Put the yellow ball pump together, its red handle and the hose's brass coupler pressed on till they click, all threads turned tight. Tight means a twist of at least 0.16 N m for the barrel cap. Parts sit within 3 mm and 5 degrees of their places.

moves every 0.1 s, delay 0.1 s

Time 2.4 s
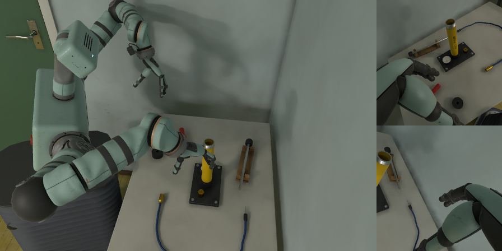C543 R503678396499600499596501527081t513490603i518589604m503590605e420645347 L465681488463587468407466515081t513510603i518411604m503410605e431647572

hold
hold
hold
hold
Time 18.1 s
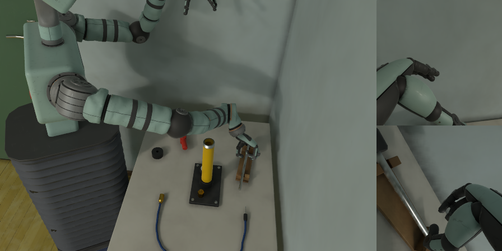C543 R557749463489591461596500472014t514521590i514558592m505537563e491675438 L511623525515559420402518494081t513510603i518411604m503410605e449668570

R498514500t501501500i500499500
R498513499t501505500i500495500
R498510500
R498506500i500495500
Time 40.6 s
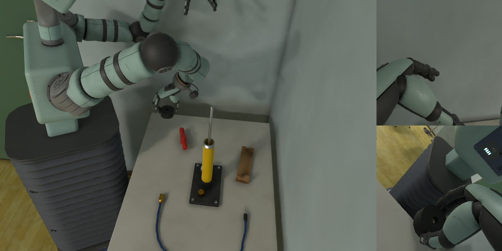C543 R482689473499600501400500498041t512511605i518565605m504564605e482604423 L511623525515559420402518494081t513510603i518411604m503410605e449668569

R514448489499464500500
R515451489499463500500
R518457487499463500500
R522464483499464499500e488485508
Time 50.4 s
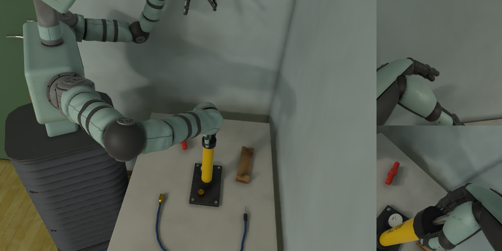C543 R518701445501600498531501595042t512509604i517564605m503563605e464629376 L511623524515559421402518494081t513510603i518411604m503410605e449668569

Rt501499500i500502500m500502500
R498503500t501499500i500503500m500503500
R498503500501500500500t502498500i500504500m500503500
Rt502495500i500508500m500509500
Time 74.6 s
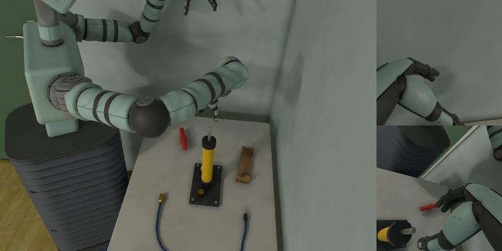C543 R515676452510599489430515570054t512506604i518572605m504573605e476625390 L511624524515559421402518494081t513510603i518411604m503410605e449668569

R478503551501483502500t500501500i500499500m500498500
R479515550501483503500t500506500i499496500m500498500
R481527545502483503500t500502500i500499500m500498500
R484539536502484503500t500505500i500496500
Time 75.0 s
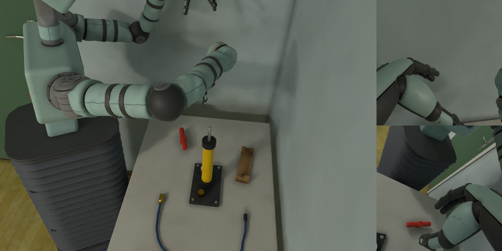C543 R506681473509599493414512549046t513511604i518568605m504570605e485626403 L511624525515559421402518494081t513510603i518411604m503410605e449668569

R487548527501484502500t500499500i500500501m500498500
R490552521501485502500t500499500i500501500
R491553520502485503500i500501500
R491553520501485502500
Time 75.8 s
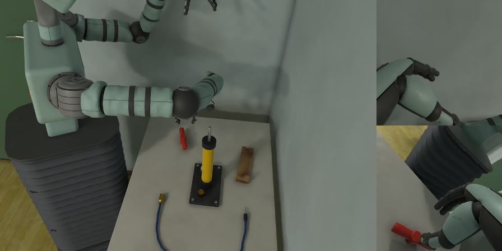C543 R497728494502600499400502503044t513511604i518568605m504568605e496651434 L511624525515559421402518494081t513510603i518411604m503410605e449668569

R493537514501490501500
R495526510501492500500
R496517506501495500500
R497510503500497500500
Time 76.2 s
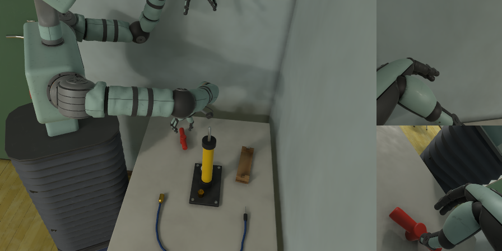C543 R495743500500600500401500488044t513511604i518568605m504568605e493663447 L511624525515559420402518494081t513510603i518411604m503410605e449668569

R498506502
hold
hold
hold
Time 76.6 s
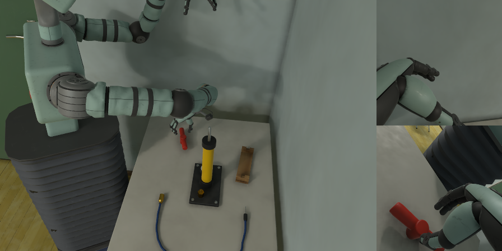C543 R495746501500600500401500486044t513511604i518568605m504568605e492666450 L511624525515559420402518494081t513510603i518411604m503410605e449668569

hold
R499498499500499500500
R500498499
hold
hold
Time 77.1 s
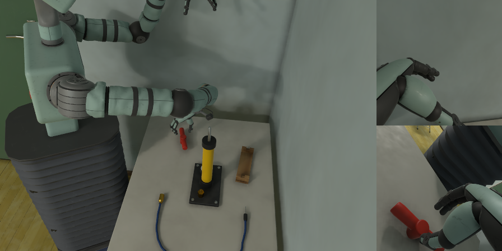C543 R495746501500600500401500486044t513511604i518568605m504568605e492665450 L510624525515559420402518494081t513510603i518411604m503410605e449668569

hold
R499506499500501500500
R499513499
R499515500501501499500
R499515500t500503500i500497500m500497500
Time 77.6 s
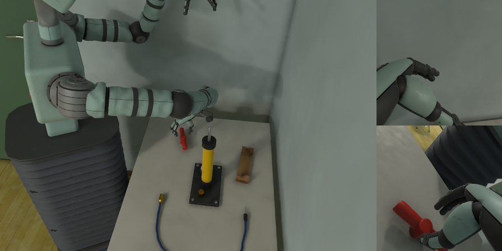C543 R495748501499600500401499486044t513511604i518568605m504568605e491668451 L510623525515559420402518494081t513510603i518411604m503410605e449668569

R498513500t500505500i500495500m500495500
R498510500i500495500m500495500
R499507499t500504500i500494500m500495500
R499504499t500504500i500494500m500495500
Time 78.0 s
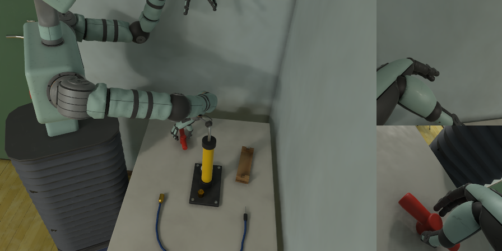C543 R495755501500600500401500487036t513515604i518563606m504563605e490672453 L511624525515559420402518494081t513510603i518411604m503410605e449668569

Rt500504500i500494500m500495500
Rt500504500i500494500m500495500
Rt500504500i500494500m500495500
Rt500504500i500494500m500495500
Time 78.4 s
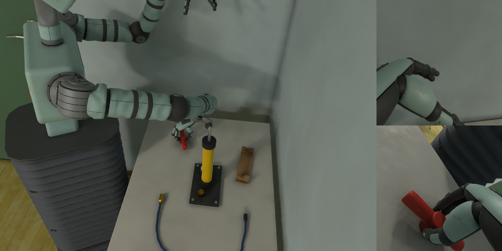C543 R495757501500600500401500487026t513519604i518556606m504557605e489673453 L511624525515559420402518494081t513510603i518411604m503410605e449668569

Rt500501500i500498500m500499500
Rt501509498i500495498m500498499
Rt501516496i499491496m500496498
Rt502520494i499488495m500494497
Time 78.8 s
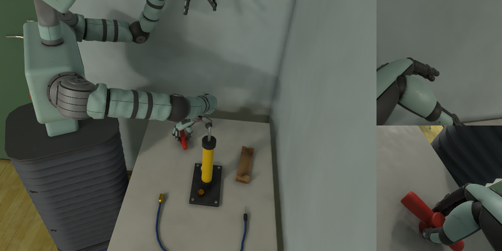C543 R495757501500600500401500487024t513518605i518554606m504555606e489673453 L510623525515559420402518494081t513510603i518411604m503410605e449668569

R499497500
R499489499t502520494i499487496m500493498
R499480499
R499472498
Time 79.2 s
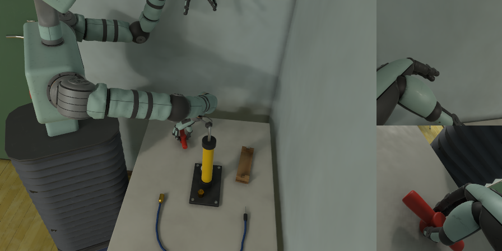C543 R495755501500600501401500487021t513521604i518553605m503555605e490672453 L511624525515559420402518494081t513510603i518411604m503410605e449668569

R499466496500501500500
R502460492500502500500
R504455488500503501500
R505449484500504501500
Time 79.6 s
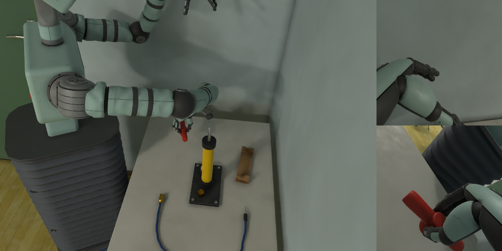C543 R495743500501600501401501488021t513521604i517553605m503555606e494662446 L511624525515559420402518494081t513510603i518411604m503410605e449668569

R506444482500504500500
R506442481499504500500
R506442481499504501500
R507443481500504501500
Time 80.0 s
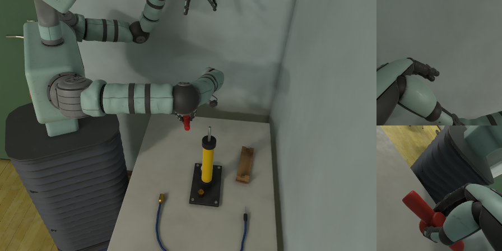C543 R499718491501600501400501495021t513521604i517553605m503555606e496646433 L511624525515559420402518494081t513510603i518411604m503410605e449668569

R507443481500504501500
R508444479499504501500
R509446475499505501500t501519494m501493497
R512453467500505500500e488473476
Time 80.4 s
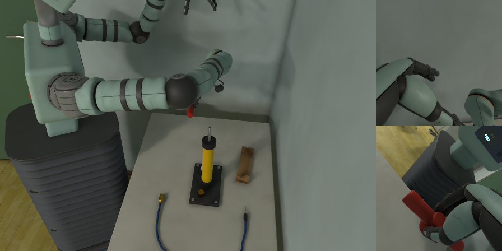C543 R502693483501600501400501501021t513521604i517553605m503555606e493632423 L511624525515559420402518494081t513510603i518411604m503410605e449668569

R515462458500505500500
R517476451499505501500
R519488448499505501500
R518496453500504500500
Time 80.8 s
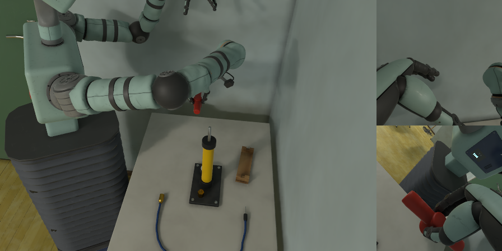C543 R508677468501600501400501508021t513521604i517553605m504555605e487623410 L510623525515559420402518494081t513510603i518411604m503410605e449668569

R515500461500503500500
R510501472499502500500
R506501482
R503500490499501500500
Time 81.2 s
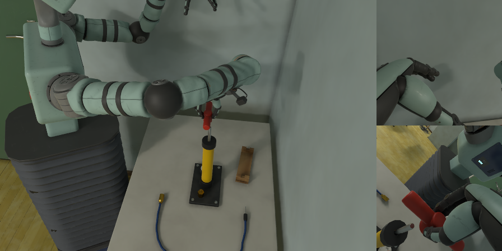C543 R516677447500600502401500514021t513521604i517553605m504555605e483622402 L511624524515559421402517494081t513510603i518411604m503410605e449668569

R501499494
hold
hold
hold
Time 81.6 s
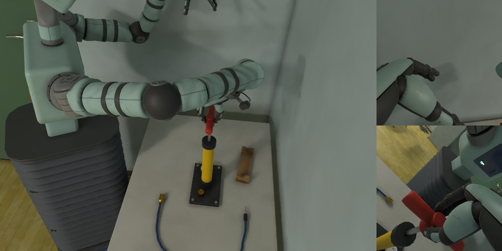C543 R517677444500600501401500515021t513521604i517553605m504555605e483622401 L511624525515559420402518494081t513510603i518411604m503410605e449668569

hold
hold
R497498502
hold
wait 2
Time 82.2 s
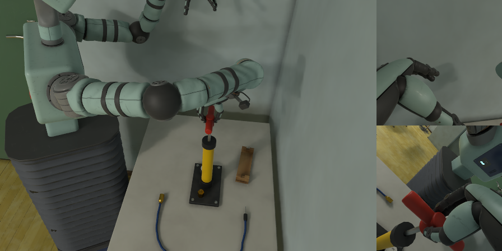C543 R517677444500600501401500515021t513521604i517553605m504555605e483622401 L511624524515559421402518494081t513510603i518411604m503410605e449668569

R499499500
R499501500
R499503500
R498503500
R498503500
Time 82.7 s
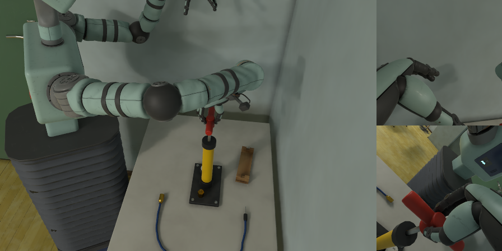C543 R517679444500600501401500515021t513521604i517553605m504555605e483623401 L511624524515559421402517494081t513510603i518411604m503410605e449668569

R498503500
R499503501
R499503501
R498503501
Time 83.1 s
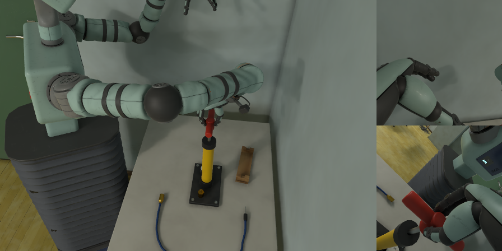C543 R517681444500600501401500514021t513521604i517553605m504555605e484624401 L511623524515559421402518494081t513510603i518411604m503410605e449668569

R498503500
R498503500
R498503501
R498502501
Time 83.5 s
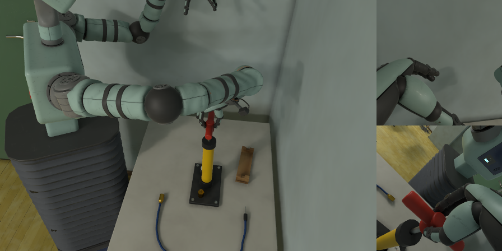C543 R517683444500600501401500515021t513521604i517553605m504555605e484625401 L511624524515559421402517494081t513510603i518411604m503410605e449668569

hold
hold
hold
Rt502531488i499480492m500489495
R499499500t505543476i499471484m500483492
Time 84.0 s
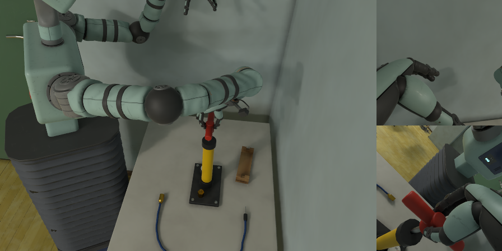C543 R517684444500600501401500515021t513521604i517553605m504555605e484625401 L511624524515559421402518494081t513510603i518411604m503410605e449668569

R499501500t506545474i500469483m501483491
R498503501t506545473i501468482m502482491
R498503501
R498504501i498469483
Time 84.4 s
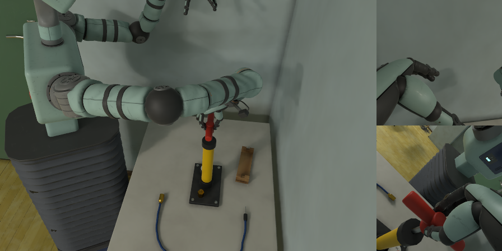C543 R517685444500600501401500515019t512522604i518552605m503554605e484626401 L511623524515559421402518494081t513510603i518411604m503410605e449668569

R498506501
R498508501
R499509501
R499509501
